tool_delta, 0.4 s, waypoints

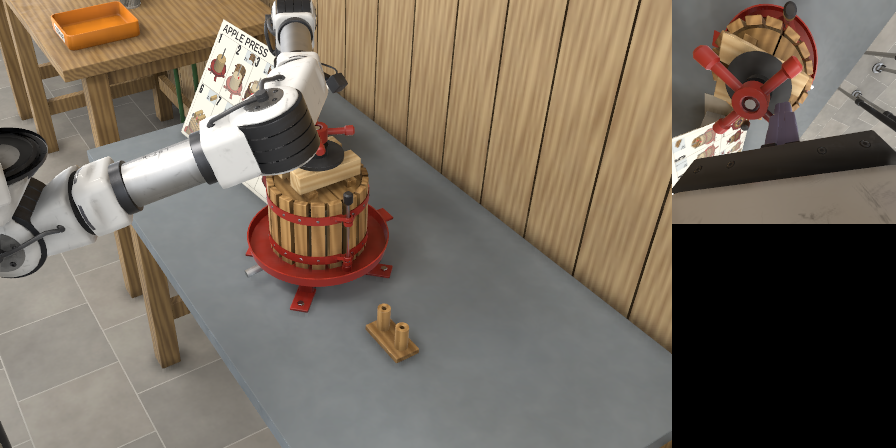R -68 743 1210, 0 100 -2, -32 -2 -95, 0. Base. Camera 1048, 0 61 79, 100 0 0

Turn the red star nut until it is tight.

R498434502500500500501 B500500500
